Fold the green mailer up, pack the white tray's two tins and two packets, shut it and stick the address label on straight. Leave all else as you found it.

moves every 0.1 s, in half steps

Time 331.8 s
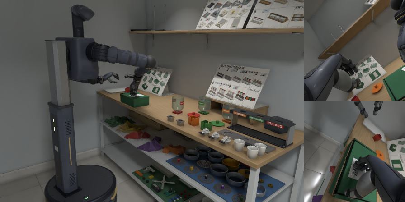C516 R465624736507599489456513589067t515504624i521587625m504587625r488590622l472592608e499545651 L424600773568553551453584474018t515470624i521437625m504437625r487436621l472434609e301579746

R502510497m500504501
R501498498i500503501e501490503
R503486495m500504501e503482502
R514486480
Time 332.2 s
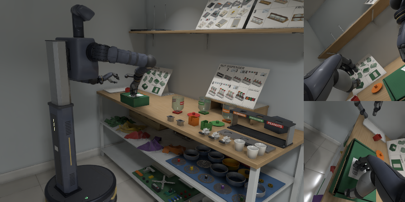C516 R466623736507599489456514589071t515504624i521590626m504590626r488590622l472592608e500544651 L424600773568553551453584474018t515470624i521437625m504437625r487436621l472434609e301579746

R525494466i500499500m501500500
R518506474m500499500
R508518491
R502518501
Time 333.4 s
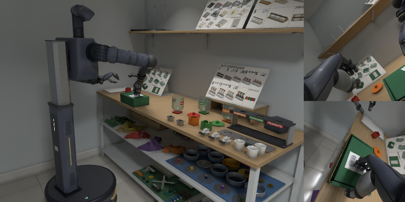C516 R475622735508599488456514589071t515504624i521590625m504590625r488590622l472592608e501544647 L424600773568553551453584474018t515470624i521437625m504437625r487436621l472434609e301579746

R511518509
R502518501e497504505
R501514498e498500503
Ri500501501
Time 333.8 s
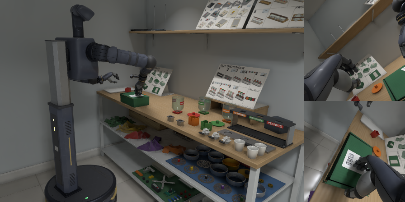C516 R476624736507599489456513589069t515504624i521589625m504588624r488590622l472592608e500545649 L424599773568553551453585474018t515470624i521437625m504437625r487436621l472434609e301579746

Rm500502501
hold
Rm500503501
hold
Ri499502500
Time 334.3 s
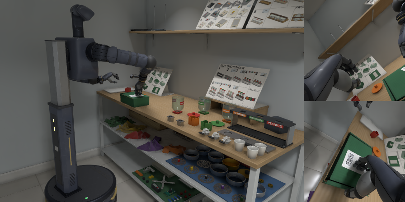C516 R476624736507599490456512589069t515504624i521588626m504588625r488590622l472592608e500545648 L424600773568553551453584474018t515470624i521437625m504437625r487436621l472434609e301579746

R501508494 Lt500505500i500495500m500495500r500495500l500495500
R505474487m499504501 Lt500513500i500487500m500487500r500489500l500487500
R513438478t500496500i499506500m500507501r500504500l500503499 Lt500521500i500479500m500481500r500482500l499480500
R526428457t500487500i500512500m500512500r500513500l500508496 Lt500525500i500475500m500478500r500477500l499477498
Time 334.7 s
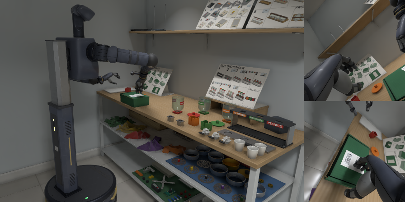C516 R478616733508599489456514589077t515502625i520593626m504594626r488592622l472593608e502542645 L424600773568553551453584474050t515486625i521420625m504421625r487422622l472417610e301579746

R535444430t500484498i501515498m500514499r500517500l500511495e525462427 Lt500526500i500474500m500475501r500478501l500478495
R541454420t500488498r500512500l500510495e522470417 Lt500521499i500478499m500477500r500476500l501483493
R546460420e516478412 Lt500514498m500484499l501490495
R546462420i500503499e510478413 Lm500492499
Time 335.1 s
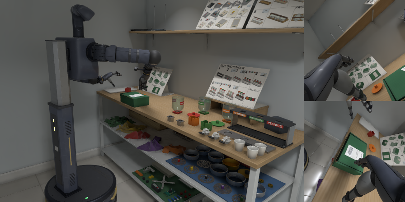C516 R488606715508599489456514589096t515488623i521603625m504606625r488607622l472604602e507535627 L424600773568553551453584474096t515511623i521395625m504395625r487395622l473398604e301579746

R542462422e504480419
R534468436e500486430
R524478456e498488452
R513490478e498496476
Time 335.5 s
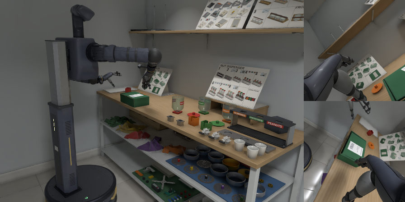C516 R494599703508599489456514589096t515487623i521605624m504606625r488607622l472604602e507531612 L424600773568553551453584474096t515512623i521396625m504393625r487394622l472396603e301579746

Re500500493
hold
hold
hold
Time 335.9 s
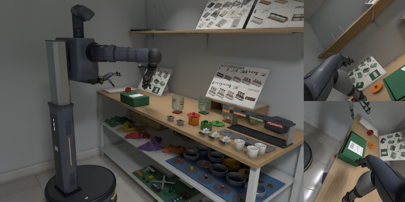C516 R494599703508599488456514589096t515487623i521605624m504606625r488607622l472604602e507531611 L424600773568553551453584474096t515512623i521396625m504393625r487394622l472396603e301579746

hold
hold
hold
hold
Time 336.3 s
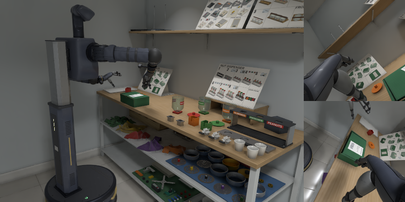C516 R494599703508599488456514589096t515487623i521605624m504606625r488607622l472604602e507531611 L424600773568553551453584474096t515512623i521396625m504393625r487394622l472396603e301579746

hold
hold
hold
hold
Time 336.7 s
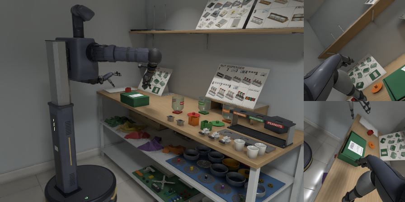C516 R494599703508599488456514589096t515487623i521605624m504606625r488607622l472604602e507531611 L424600773568553551453584474096t515512623i521396625m504393625r487394622l472396603e301579746

done
